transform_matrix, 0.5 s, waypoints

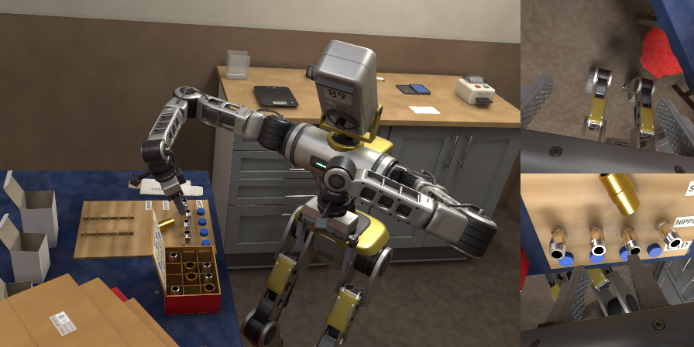R 308 -354 119, -35 13 -93, -50 -86 7, 44. L 376 147 263, 0 0 -100, 0 -100 0, 110. Base. Camera 1248 521 995, -72 -47 -50, -59 80 11
right matrix: 0.792 -0.498 -0.353 0.308 -0.485 -0.865 0.130 -0.354 -0.370 0.068 -0.926 0.119; gripper: 0.044
left matrix: 1.000 0.002 0.001 0.376 0.002 -1.000 0.000 0.147 0.001 0.000 -1.000 0.263; gripper: 0.110
base: 0.000 0.000 0.000

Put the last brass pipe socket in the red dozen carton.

right matrix: 0.604 -0.200 -0.771 0.321 -0.134 -0.980 0.149 -0.389 -0.786 0.013 -0.619 0.099
